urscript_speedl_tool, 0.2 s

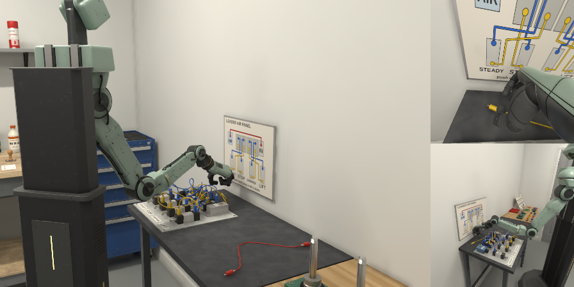R 24 588 1968, -3 89 45, 99 -5 16, 12, tips 22 34 129, 23 78 130, 8 52 89, -13 49 80. Base. Camera 651, 0 19 98, 100 0 0

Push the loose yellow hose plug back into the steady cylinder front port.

speedl(in_tool([-0.054, 0.030, 0.142, 0.08, 0.12, 0.16]), a=5)
rq_move(228)
set_thumb([0.000, 0.000, 0.000])
set_index([0.000, 0.000, 0.000])
set_middle([0.000, 0.000, 0.000])
set_ring([0.000, 0.000, 0.000])
set_base([0.000, 0.000, 0.00])
